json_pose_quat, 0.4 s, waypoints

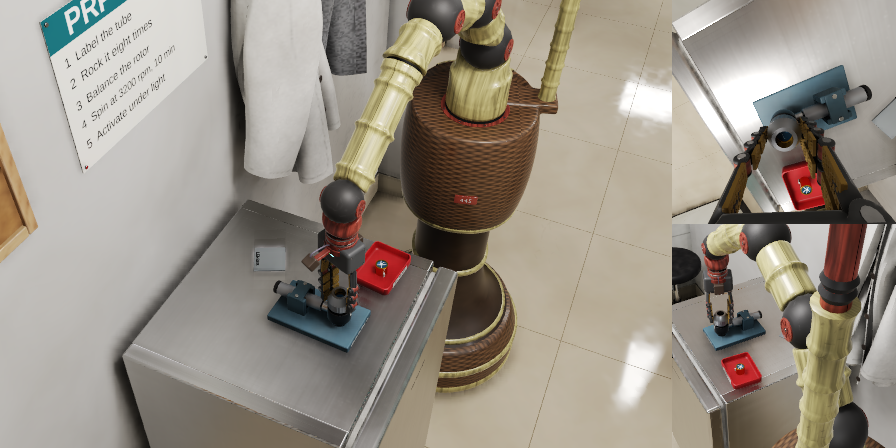R 687 -282 102, -1 0 -100, -64 -77 0, 50. Base. Camera 1718 -182 1336, -71 -8 -70, -12 99 2
{"arm": {"position": [0.687, -0.282, 0.102], "rotation": [0.001, -0.941, 0.337, 0.004], "gripper": 0.050}, "base": [0.000, 0.000, 0.000]}

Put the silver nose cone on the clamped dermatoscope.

{"arm": {"position": [0.686, -0.283, 0.101], "rotation": [0.001, -0.708, 0.707, 0.002], "gripper": 0.040}}
